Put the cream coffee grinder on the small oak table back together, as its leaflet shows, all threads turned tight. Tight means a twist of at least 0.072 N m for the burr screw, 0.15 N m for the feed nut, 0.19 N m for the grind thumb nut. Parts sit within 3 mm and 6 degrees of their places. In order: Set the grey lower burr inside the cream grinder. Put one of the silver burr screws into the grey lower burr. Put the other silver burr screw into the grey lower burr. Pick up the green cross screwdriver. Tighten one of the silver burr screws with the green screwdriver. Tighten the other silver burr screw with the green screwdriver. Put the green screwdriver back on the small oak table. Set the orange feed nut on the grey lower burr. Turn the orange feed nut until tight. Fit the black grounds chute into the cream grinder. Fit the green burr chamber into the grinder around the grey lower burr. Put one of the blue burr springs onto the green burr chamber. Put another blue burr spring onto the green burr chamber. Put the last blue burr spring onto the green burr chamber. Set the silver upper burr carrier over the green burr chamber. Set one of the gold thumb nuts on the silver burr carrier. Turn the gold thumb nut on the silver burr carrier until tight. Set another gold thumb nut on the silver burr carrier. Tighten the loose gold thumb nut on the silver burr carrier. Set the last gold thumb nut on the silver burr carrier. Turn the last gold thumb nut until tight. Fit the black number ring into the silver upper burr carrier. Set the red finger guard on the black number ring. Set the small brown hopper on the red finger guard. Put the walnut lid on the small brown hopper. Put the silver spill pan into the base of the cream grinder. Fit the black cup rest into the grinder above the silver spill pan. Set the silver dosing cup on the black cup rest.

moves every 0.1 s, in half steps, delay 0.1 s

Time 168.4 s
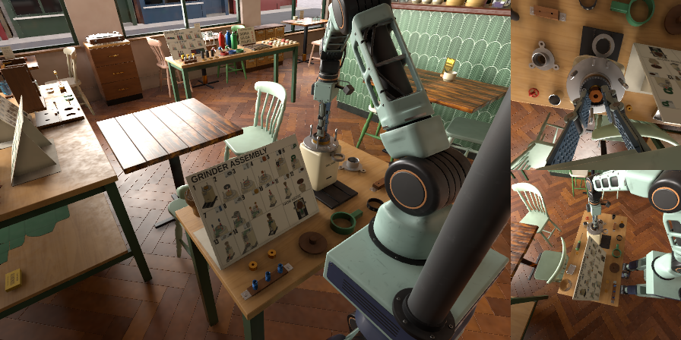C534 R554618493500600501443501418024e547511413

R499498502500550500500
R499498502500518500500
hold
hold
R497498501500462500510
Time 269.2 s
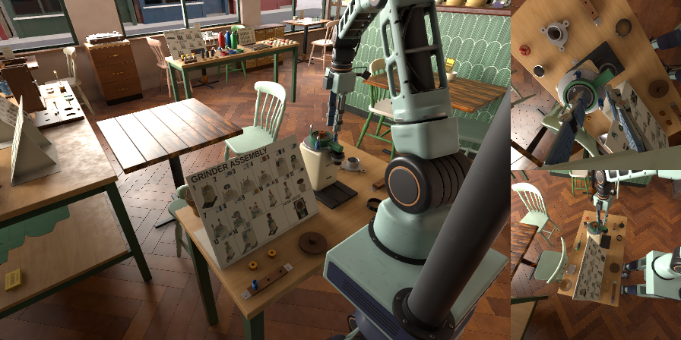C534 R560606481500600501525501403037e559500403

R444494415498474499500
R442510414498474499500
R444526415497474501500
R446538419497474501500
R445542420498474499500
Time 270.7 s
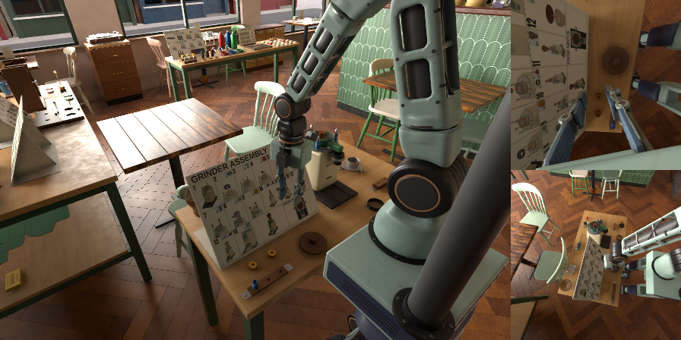C534 R515633413500600501583500444037e552491376

R449542422500476500500
R447544421500474500500
R447544421497476501500
R447544421497476501500e442524498
R447544421499476502500
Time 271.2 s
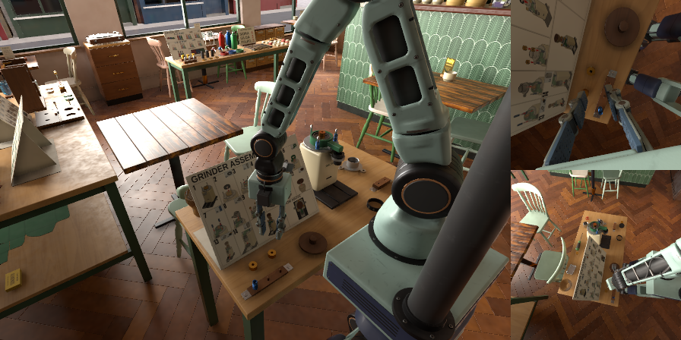C534 R501646391501600500594499465037e537496375

R446544423499476502500
R452542429499478502500
R467540452499484502500
R486538476499492502500
R495522493
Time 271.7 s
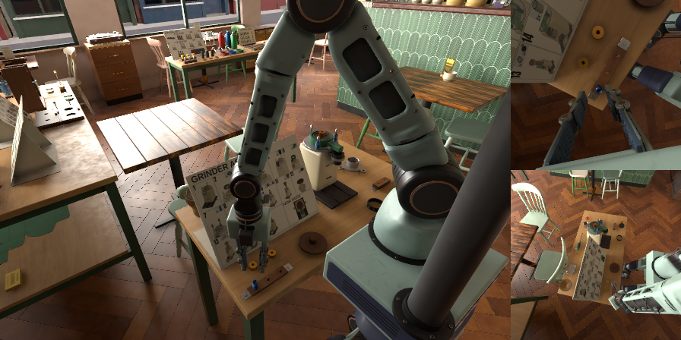C534 R489658373501600501599500483037e520504370

R498506499
hold
hold
R505516498
R510532494
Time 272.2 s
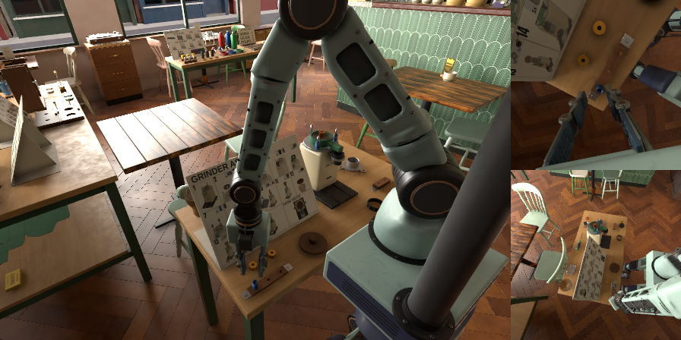C534 R489660372500600500599500483037e517506369

R508540493
R505538496
R501532498
R500522500
R500510500
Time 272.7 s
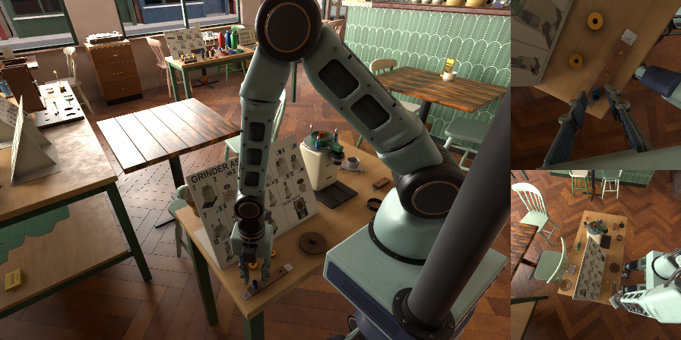C534 R490670371500600500599500483037e509513369

hold
hold
R500500500500500500472
hold
hold
hold
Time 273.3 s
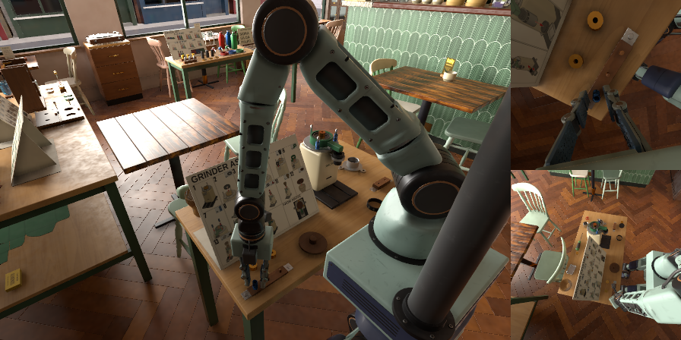C534 R490670371500600500599500483025e508514369

hold
hold
hold
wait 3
R500480500
R501458503
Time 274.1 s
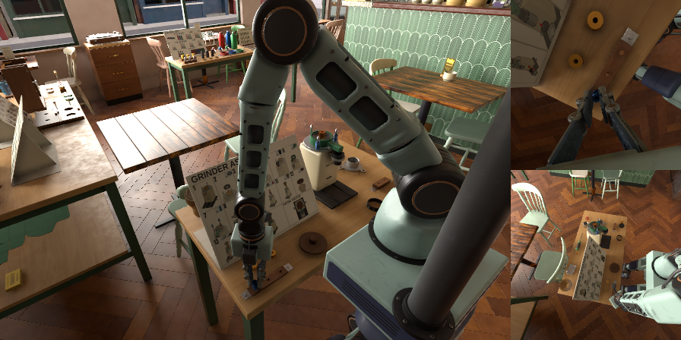C534 R490670371500600500599500483014e508514369

R509446516500498500500
R517444536500496500500
R524446561498492499500
R532448579498490499500
R536450585500490500500
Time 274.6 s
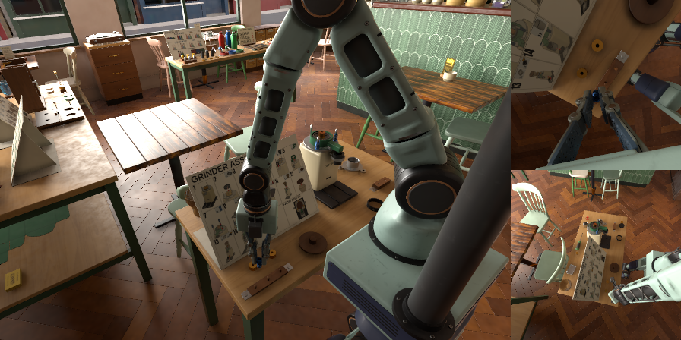C534 R495655382500600500599500488014e522504374

R536450585500490500500
R536450585501490498500
R536450585501492498500e569480524
R536450585500492500500e564484516
R535448587500490500500e554486506
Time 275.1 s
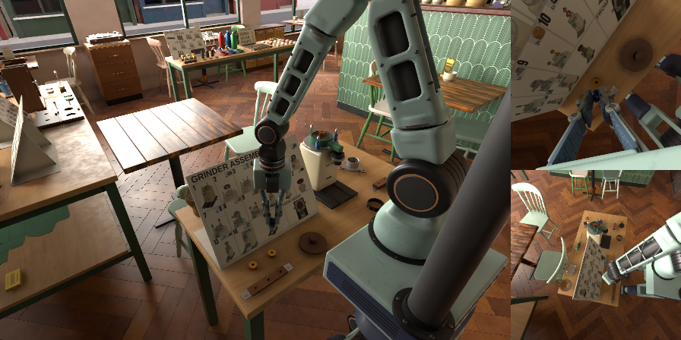C534 R505641405499600500600501497014e543496384

R535448587501490498500
R536450585501490498500
R536450585500490500500
R538450586500490500500
R537448588501490498500
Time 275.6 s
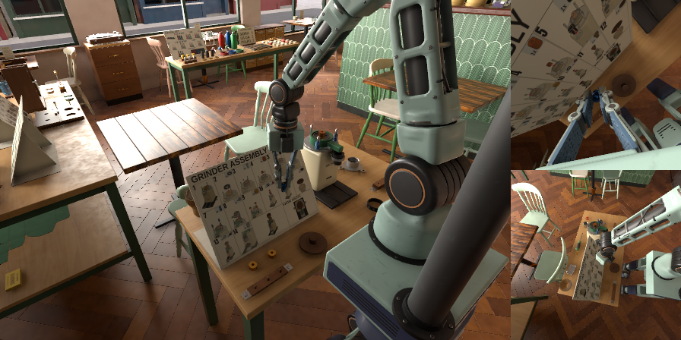C534 R515627429499600499600501507014e556493385

R535448587501490498500
R535450587501490498500
R536450585500490500500
R538450586502490501500
R538452586503492499500
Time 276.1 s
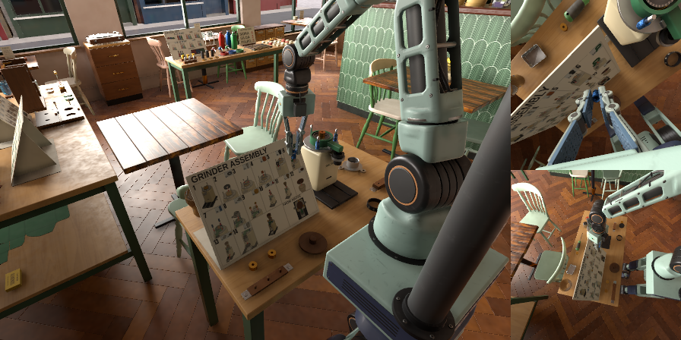C534 R524612454499600499599501517014e561494389

R537452588501492498500
R537454588500490500500
R537464591500490500500
R540476594503490499500
R540494599503490499500
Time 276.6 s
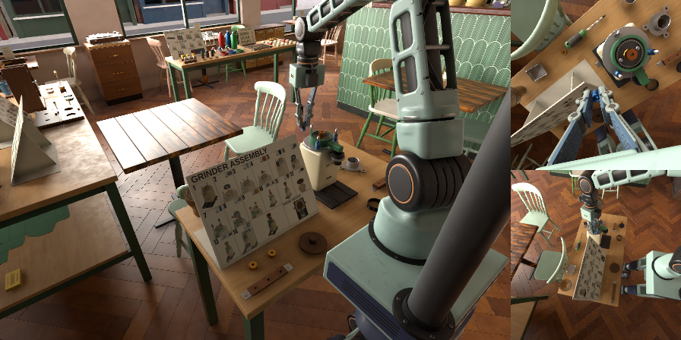C534 R535600478500600499597501526014e563498400

R542506600500490500500
R540518594500490500500
R536524585502490501500
R524532556
R511536526e509522521
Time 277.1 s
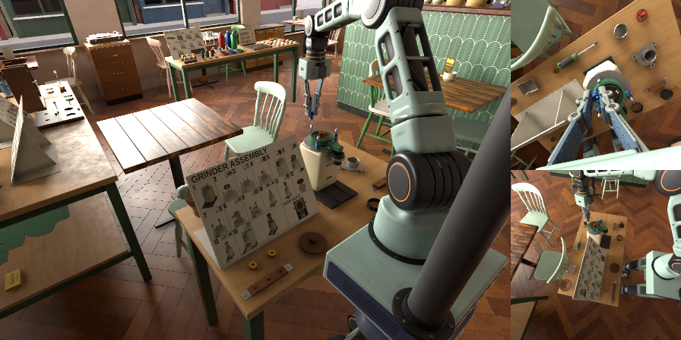C534 R545603503499600498594501535014e565513420

R501522507e507508508
R499506502503500499500
hold
hold
hold
R499504497
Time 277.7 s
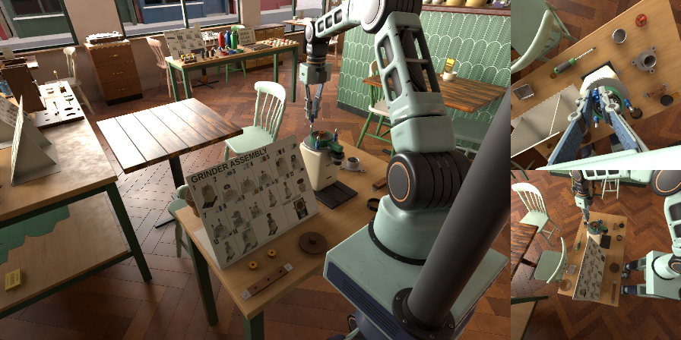C534 R546607505500600500594500535014e566516422

R499508497
R501510498502500501500
R501510498
R500510500
R500510500
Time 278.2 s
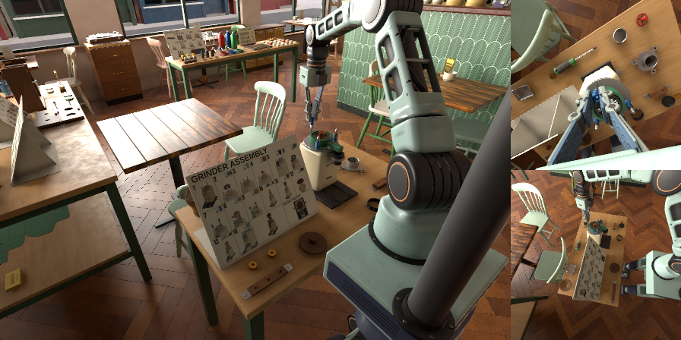C534 R546610505499600501594500535014e567515422

R500512500
R500510500
R500510500
R500510500
R500512500
